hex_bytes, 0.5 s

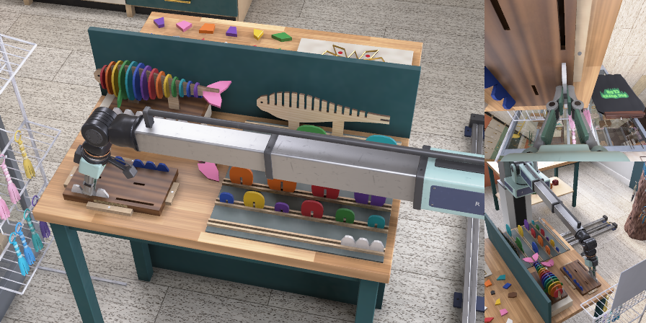R -433 1344 1280, -30 95 7, -25 -1 -97, 5. Base. Camera 1384, -3 70 71, 100 4 0

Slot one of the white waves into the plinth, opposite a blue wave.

7F97FD7EF8037F8800BD3800800800
